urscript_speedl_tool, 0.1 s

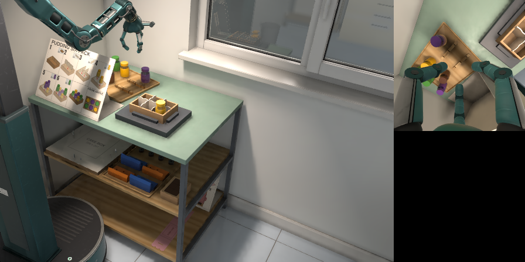R -263 741 1812, 3 100 7, -40 7 -91, 56, tips 0 -36 153, 32 18 153, -31 18 152. Base. Camera 1795, 4 56 83, 100 -6 0

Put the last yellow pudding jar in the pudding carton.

speedl(in_tool([-0.183, -0.157, -0.020, 0.03, -0.02, -0.26]), a=5)
rq_move(158)
set_thumb([0.000, 0.000, 0.000])
set_index([0.000, 0.000, 0.000])
set_middle([0.000, 0.000, 0.000])
set_base([0.000, 0.000, 0.00])
